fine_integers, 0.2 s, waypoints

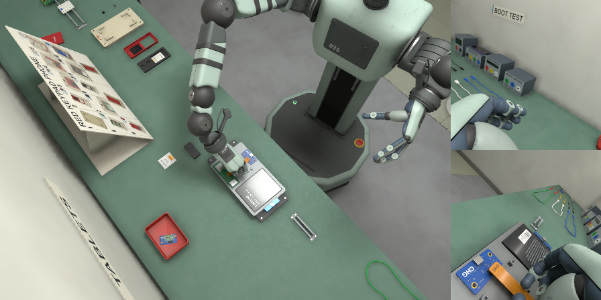R 566 -59 868, -11 14 -98, 18 98 12, 2, tips 15 28 90, 15 49 92, 5 37 56, -8 35 50. L 417 193 1159, 59 -64 -48, -69 -72 11, 81, tips 13 10 103, 18 -89 104, 3 -89 105, -11 -90 102. Base. Camera 883 170 1911, -30 -26 -92, -62 78 -2
56639,-5947,86810,-2610,-30039,-1979,248,1475,2799,9049,1516,4908,9187,526,3707,5566,-841,3491,4970,41691,19300,115852,22214,-8101,12398,8060,1259,1029,10332,1774,-8899,10427,337,-8947,10526,-1057,-9014,10208,0,0,0

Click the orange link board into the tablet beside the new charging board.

56614,-5913,86333,-2607,-30033,-1986,86,1491,3214,8879,1602,4397,8892,526,3718,5605,-843,3483,4998,41711,19375,115832,22212,-8108,12413,8060,1259,1026,10332,1774,-8897,10428,337,-8946,10526,-1057,-9014,10208,46,15,1
